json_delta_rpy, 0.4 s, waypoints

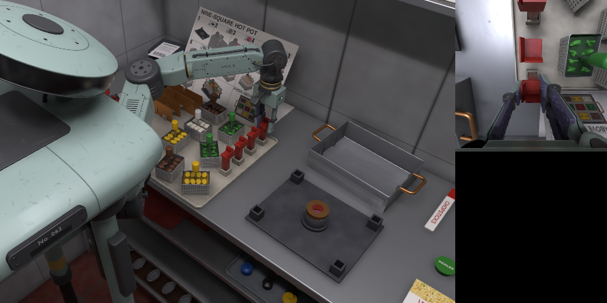R 786 -16 78, 0 0 -100, -1 100 0, 29. Base. Camera -165 -603 945, 59 45 -66, 64 -77 4

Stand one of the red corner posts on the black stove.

{"arm": {"position": {"x": -1.1, "y": -4.2, "z": 28.4}, "rotation": {"roll": 0.1, "pitch": 0.1, "yaw": -0.2}, "grip": 0.17}, "base": {"forward": 0.2, "left": 0.0, "turn_left": 0.0}}
